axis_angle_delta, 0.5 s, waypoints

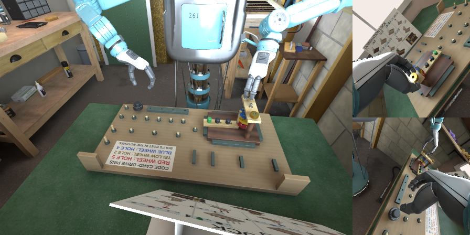R 436 -222 940, 0 0 -100, 18 98 0, 52, tips 15 13 124, 24 80 125, 7 80 125. L 474 183 951, -1 0 -100, -97 26 1, 30, tips 15 -24 125, 24 -70 125, 6 -69 125. Base. Camera 1029 8 1306, -74 -12 -66, -14 99 -3

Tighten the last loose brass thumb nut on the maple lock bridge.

right position: 0.0 0.0 -0.1; gripper: 5.2; thumb: 0.0 -0.1 0.0; index: 0.0 0.0 0.0; middle: 0.0 0.0 0.0
left position: 0.2 -0.2 0.1; rotation: 0.00 -0.01 1.00 61.1; gripper: 3.0; thumb: 0.1 0.0 0.0; index: 0.0 0.0 0.0; middle: 0.0 0.0 0.0
base: 0.0 0.0 0.0
